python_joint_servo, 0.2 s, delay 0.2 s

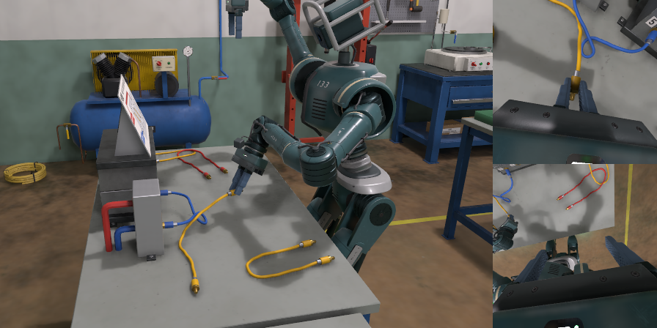R joints -14 147 52 81 146 -113 38, 347 -230 1368, 0 0 -100, 0 -100 0, 110. L joints 70 44 -82 128 44 -101 101, 429 171 945, 48 18 -86, 36 -93 1, 16. Torso joints 412. Base. Camera 688 1404 1517, -21 -91 -36, -97 23 1
right.servo_j([-0.243, 2.559, 0.902, 1.416, 2.541, -1.972, 0.659])
right.gripper.move(0.110)
left.servo_j([1.221, 0.762, -1.434, 2.240, 0.776, -1.754, 1.758])
left.gripper.move(0.016)
torso.move(0.412)
base.move(0.000, 0.000, 0.000)

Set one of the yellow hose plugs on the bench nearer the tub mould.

right.servo_j([-0.243, 2.559, 0.902, 1.419, 2.541, -1.970, 0.660])
left.servo_j([1.154, 0.545, -1.594, 2.173, 0.672, -1.839, 2.062])
left.gripper.move(0.008)
